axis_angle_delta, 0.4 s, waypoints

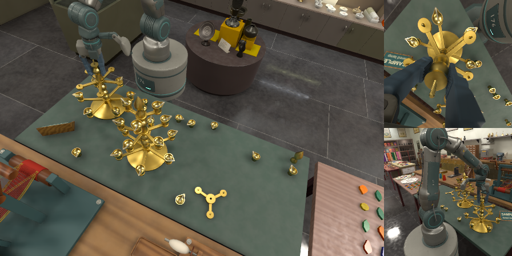R 426 2 232, 0 -1 -100, -70 72 -1, 34. Base. Camera 874 710 878, -53 -26 -81, -54 84 9

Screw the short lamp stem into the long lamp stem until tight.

position: 1.6 0.5 0.0; rotation: 0.02 0.00 -1.00 55.4; gripper: 0.0
base: 0.0 -0.1 0.0
